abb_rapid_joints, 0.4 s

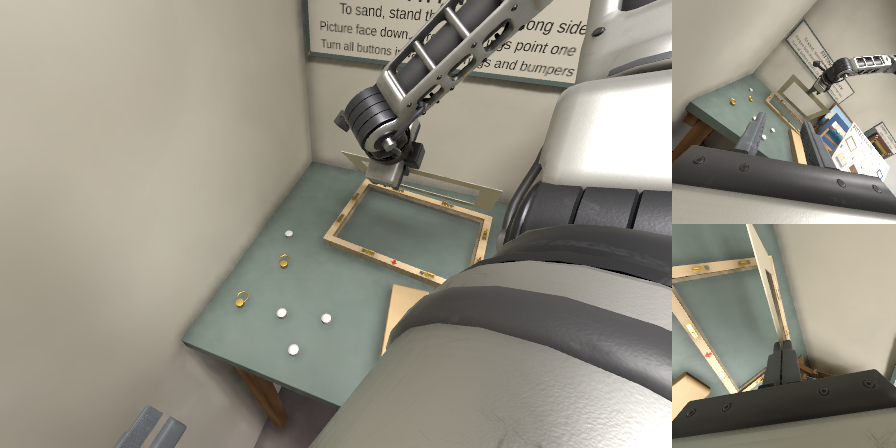R joints -24 128 -10 129 -118 70 48, 320 -491 202, 10 -66 -74, 21 -71 67, 0. L joints -29 9 -7 124 92 -58 -51, 283 18 151, 36 -93 0, -78 -30 55, 49. Torso joints 483. Base. Head -47 46. Camera 95 -59 537, 47 -51 -72, -73 -68 0
T_ROB_R: MoveAbsJ [-24.0,127.9,-9.7,129.0,-117.9,70.5,47.8], vmax, fine, tool0;
T_ROB_R: g_MoveTo 0.1;
T_ROB_L: MoveAbsJ [-28.8,9.2,-7.3,124.2,91.7,-58.0,-51.4], vmax, fine, tool0;
T_ROB_L: g_MoveTo 48.6;
Set_torso [483.2];
Set_base [0.0,0.0,0.0];
Set_head [-47.3,45.9];

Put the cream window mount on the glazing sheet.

T_ROB_R: MoveAbsJ [-28.1,127.9,-7.0,130.7,-120.2,73.2,52.9], vmax, fine, tool0;
T_ROB_R: g_MoveTo 0.5;
T_ROB_L: MoveAbsJ [-28.8,9.2,-7.3,124.2,91.8,-58.1,-51.5], vmax, fine, tool0;
